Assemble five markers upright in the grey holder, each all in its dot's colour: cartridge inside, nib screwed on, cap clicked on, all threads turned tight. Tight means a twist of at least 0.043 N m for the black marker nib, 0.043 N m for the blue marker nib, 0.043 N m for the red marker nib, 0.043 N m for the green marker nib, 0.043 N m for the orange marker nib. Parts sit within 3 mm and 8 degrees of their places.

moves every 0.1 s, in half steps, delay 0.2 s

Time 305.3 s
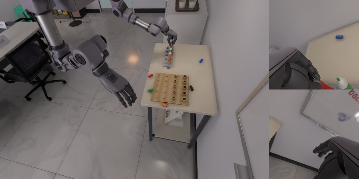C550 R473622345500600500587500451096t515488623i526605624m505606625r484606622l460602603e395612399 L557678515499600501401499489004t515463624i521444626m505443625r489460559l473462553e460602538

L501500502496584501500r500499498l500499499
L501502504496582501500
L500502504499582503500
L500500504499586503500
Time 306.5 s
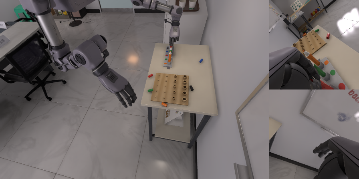C550 R473622345500600500587500451096t515488623i526605624m505606625r484606622l460602603e396612399 L558678516501600501533499594004t516463624i521444626m505443624r488458556l472461552e497593537

L500500496501610504500t500486496r500499500l500499499
L500500496503592503500
L499498498503562501500
L499498498503526501500
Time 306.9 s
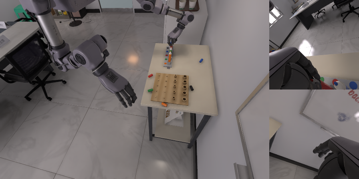C550 R474622345500600500587500451096t515488623i526605624m505606625r484606622l460602603e396612399 L558678516500600499596500529004t515463624i521444626m505443625r488458556l472460551e514593510

hold
hold
hold
L500500500
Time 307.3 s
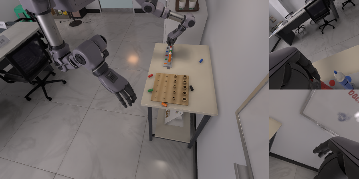C550 R473622345500600500587500451096t515488623i526605624m505606625r484606622l460602603e396612399 L558678516500600500599500510004t515463624i521444626m505443625r488457556l472460551e514593507

Lt500491497i500506498m500504498
L500500500500498500500t500498500i500501500m500501500
L500500500500494500500t500501500i500499500m500499500
L500500500500492500500
L498500501500484500500t500501500i500499500m500499500
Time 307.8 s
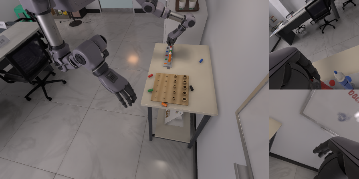C550 R473622345500600500587500451096t515488623i526605624m505606625r484606622l460602603e395612399 L558678516500600500599500512006t515464625i521444626m505442625r488457556l472460551e514593507

L498500501500462500500i500499500m500499500
L499500503500436500500t500504500i500496500m500496500
L499502503499408498500t500507499i501491499m500493499r500502504l500501503
L497502503499388498500t500505499i501493499m500492499r500501505l501502505
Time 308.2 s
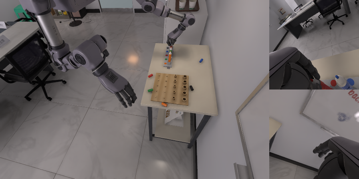C550 R474622345500600500587500451096t515488623i526605624m505606625r484606622l460602603e395612399 L558678516500600501592500538010t515466625i521442626m505440625r488457556l472460551e513593513

L496500501498380501500i500496499m500497500r500501505l501502506
L497498499498378501500m500501501r500501506l500502505
L497498499497378499500i500501500m500503501r500501505l500501504
L495500498497378499500r500501504
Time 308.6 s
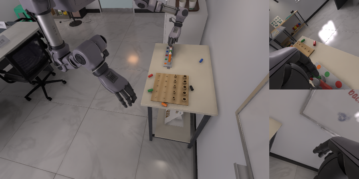C550 R473622346500600500587500451096t515488623i526605624m505606625r484606622l460602603e395612399 L558678516499600502545499589021t515470624i522435625m505433625r488458561l473462556e503594529

L495500498497388497500
L499500496499394496500l500500501
L499500496499402498500r500500501
L499500496499410498500
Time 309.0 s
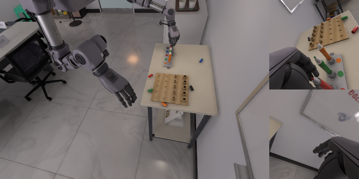C550 R473622345500600500587500451096t515488623i526605624m505606625r484606622l460602603e395612399 L557678516499600501463498593020t515471624i522436625m505436625r489460565l473463559e484590549

L500498496499416496500
L500498496500414496500
L500500496501416497500
L500500496501414497500
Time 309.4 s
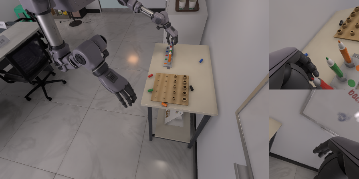C550 R473622345500600500587500451096t515488623i526605624m505606625r484606622l460602603e395612399 L557678516498600500415499552020t515471624i522436625m505436625r489460566l473463560e469594550

L501500497501404497500
L503500497503390497500
L503500497504382499500
L505500496502376499500
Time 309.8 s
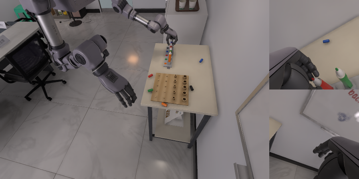C550 R473622345500600500587500451096t515488623i526605624m505606625r484606622l460602603e396612399 L557678515499600499402499479020t515471624i522436625m505436625r489460566l473463560e459604534

L504500499502376499500
L504498499504376500500
L502498499504378500500
L504498499503376501500
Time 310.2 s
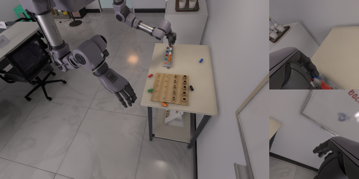C550 R473622345500600500587500451096t515488623i526605624m505606625r484606622l460602603e396612399 L558678515500600499445499417020t515471624i522436625m505436625r489460566l473463560e465610519

L503498501501378502500
L503496501501380502500
L501498502503396503500
L500498500501414504500
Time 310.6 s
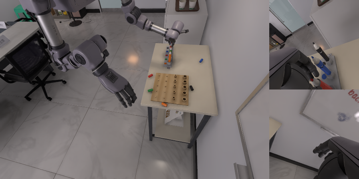C550 R474622345500600500587500451096t515488623i526605624m505606625r484606622l460602603e395612399 L558678515501600499539499408020t515471624i522436625m505436625r489460566l473463560e490607503

L500498500501446502500
hold
L498500501501496502500
hold
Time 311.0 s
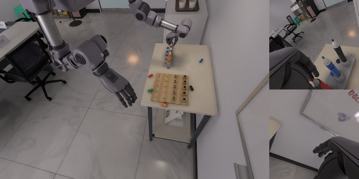C550 R474622345500600500587500451096t515488623i526605624m505606625r484606622l460602603e395612399 L558678515500600500573500432020t515471624i522436625m505436625r489460566l473463560e501602502

hold
L500500500500502500500m500501500
L499500498500504500500t500496500i500503500m500505500
L499500498500506500500
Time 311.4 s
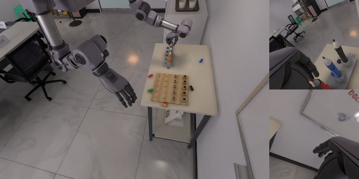C550 R473622345500600500587500451096t515488623i526605624m505606625r484606622l460602603e395612399 L558678515500600500573500432020t515471624i522436625m505436625r489460566l473463560e501602501

L500500500500506500500i500504500m500505500
L500500500500508500500t500497500i500504500m500505500
L500500500500512500500t500497500i500504500m500505500
L500500500500532500500t500497500i500504500m500505500
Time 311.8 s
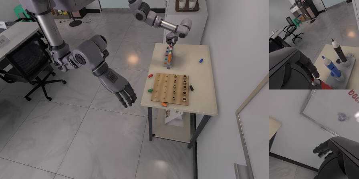C550 R473622345500600500587500451096t515488623i526605624m505606625r484606622l460602603e395612399 L558678515500600500570500428011t515467624i522440625m505442625r489460566l473463560e500603501

L500502500498556501500t500501500i500504500m500501499
L497504499498586501500i500504500m500500499
L497504497500608500500t500496499i500501500m500503499
L495502498499618498500t501488497i500503499m500505499r500500498l500500498
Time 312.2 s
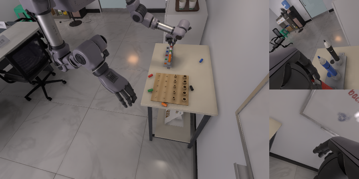C550 R474622345500600500587500451096t515488623i526605624m505606625r484606622l460602603e396612399 L558678515499600500537500407008t515467624i521443626m505445625r489460566l473463560e491607503

L497502497499622498500t502481494i500506497m500508497r500500497
L497502499499622498500t502481493i499508496l500500497
L497502499499622498500i499509496m500508496r500500497
L496502501499622498500t501483494r500500497l500500498
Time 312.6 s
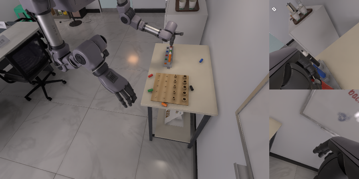C550 R473622345500600500587500451096t515488623i526605624m505606625r484606622l460602603e395612399 L558678515499600500454500411005t516464624i521443625m505446625r489460564l473463558e470610514

L496500501497620499500l500500498
L498500501497618499500m500508497r500500497l500500498
L498500501497612499500
L498500501497604499500t500483494r500499497l500499498
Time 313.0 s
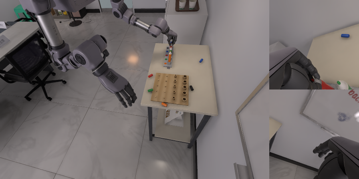C550 R473622346500600500587500451096t515488623i526605624m505606625r484606622l460602603e395612399 L557678515499600501403499477004t516464624i521443625m505446625r489460560l473463555e459605533

L499500503496592501500
L499502503496584501500
L499502503498584501500m500507497r500499498l500499498
L499502503498584501500
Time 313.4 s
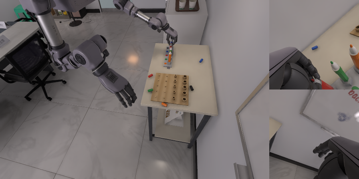C550 R474622345500600500587500451096t515488623i526605624m505606625r484606622l460602603e395612399 L557678515500600501411499545005t515464624i521443625m505447625r488459558l473462553e465596547

L499502503499584503500
L499502503497590503500
L498500501497598503500r500499500l500499499
L498500501497606503500
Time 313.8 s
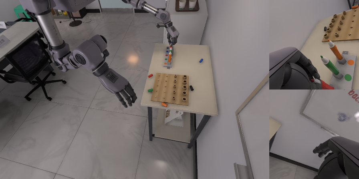C550 R474622345500600500587500451096t515488623i526605624m505606625r484606622l460602603e395612399 L557678516501600502446499584004t515464624i521443625m505447625r488458556l473461552e475591552

L500500500499616503500
L502500499499622503500
L500500500501622504500
L500500500501620504500
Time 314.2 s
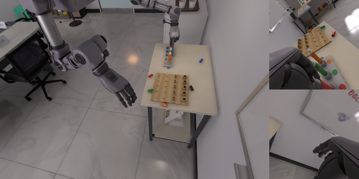C550 R474622345500600500587500451096t515488623i526605624m505606625r484606622l460602603e396612399 L558678516502600500522499598004t515464624i521443625m505447625r488457556l472460551e492592543

L500500500501620504500
L499498498501612504500t498484494i499511496m500505498
L499498498503598503500
L500498500503564503500
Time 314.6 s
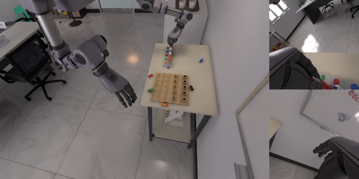C550 R474622345500600499587500451096t515488623i526605624m505606625r484606622l460602603e396612399 L558679516501600499592500539003t517463624i521442625m505448624r488457556l472460551e512593514

L501498502503528503500
L499498503503508501500t495485494i499513495m500503499
L499498503
hold
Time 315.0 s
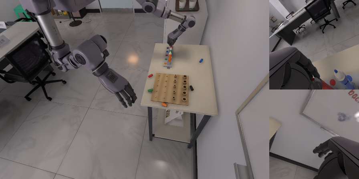C550 R474622345500600500587500451096t515488623i526605624m505606625r484606622l460602603e396612399 L558678515500600500599500511002t516462624i521441625m505449624r488457556l472460551e514593507

Lt499486495m500502499
Lt500493498i500506498m500501499
L499498503500498500500t501500500i500499500m500500499
L501498502500496500500t500501500m500499500
L501498502500496500500t500501500m500499500
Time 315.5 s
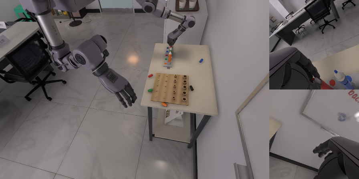C550 R473622345500600500587500451096t515488623i526605624m505606625r484606622l460602603e395612399 L558678515500600500599500511003t514463624i521441626m505450624r488457556l472460551e514593507

L502498499500494500500i500500499m500498501
L499496498500490500500t500501500i500499500
L498492501500478500500t500506500i500495500m500492501r500501501l500500501
L498488501500460500500t500507500i501495500m500486500r500502505l500501504
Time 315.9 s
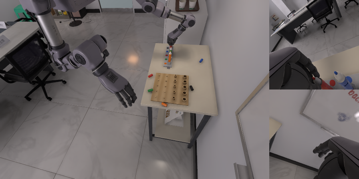C550 R473622345500600500587500451096t515488623i526605624m505606625r484606622l460602603e395612399 L558678516500600500599500515006t514464624i522439626m505449624r488457556l472460551e514593508

L499482503500436500500i500497499m500489500r500501505l501503505
L499474503500412500500t501502500i500500499m500494500r500501505l501502506
L497472503500408500500i500502500r500501505l500501505
L496476501498420501500r500501504
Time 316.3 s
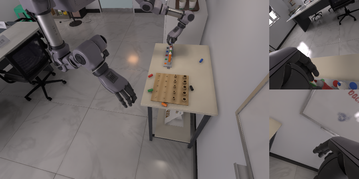C550 R474622345500600500587500451096t515488623i526605624m505606625r484606622l460602603e395612399 L558674516500600501583499556021t514471624i522435625m505436625r488458561l473463556e508594521

L499472498496446500500r500501503l500500502
L501460497497474499500
L501452497r500500501
L499454498r500500501
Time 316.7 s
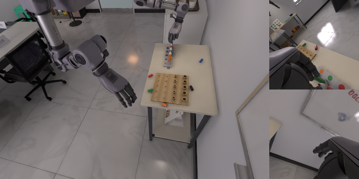C550 R473622345500600500587500451096t515488623i526605624m505606625r484606622l460602603e395612399 L558668516500600501554499584020t515471624i522436625m505436625r489460565l473462559e499591538

L500466500
hold
hold
hold
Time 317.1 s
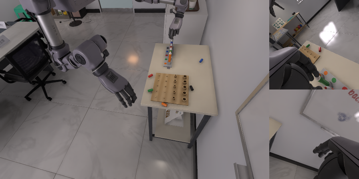C550 R473622345500600500587500451096t515488623i526605624m505606625r484606622l460602603e395612399 L558660516500600501553499585020t515471624i522436625m505436625r489460566l473463559e498588544

hold
hold
hold
hold
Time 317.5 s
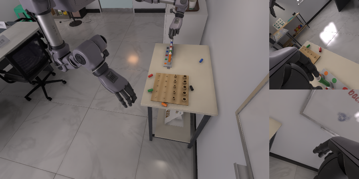C550 R473622345500600500587500451096t515488623i526605624m505606625r484606622l460602603e395612399 L558661516500600500553500585020t515471624i522436625m505436625r489460566l473463559e498588544

L503500501
hold
L500500500
hold
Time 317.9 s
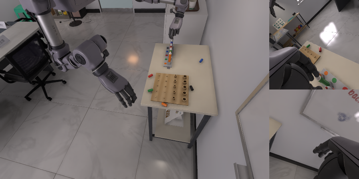C550 R473622345500600500587500451096t515488623i526605624m505606625r484606622l460602603e395612399 L558661516500600500553500585020t515471624i522436625m505436625r489460566l473463559e498588544

hold
B501501504
B505506516
B511514534
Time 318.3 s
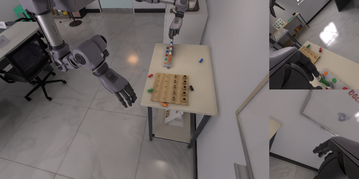C550 R474622345500600500587500451096t515488623i526605624m505606625r484606622l460602603e395612399 L558661516500600500553500585020t515471624i522436625m505436625r489460566l473463559e498588543

B516521550
B519525561
B520526564
B519524559
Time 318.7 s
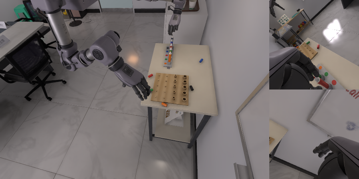C550 R492622355500600500592500461096t515488623i526605624m505606625r484606622l460602603e406612399 L557661533500600500544500590020t515471624i522436625m505436625r489460566l473463559e496588552

B515520548
B510513531
B504505513
hold
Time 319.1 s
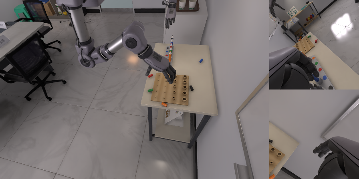C550 R519622373500600500597500477096t515488623i526605624m505606625r484606622l460602603e430612403 L553660561500600500528500596020t515471624i522436625m505436625r489460566l473463559e489588570

hold
hold
hold
hold
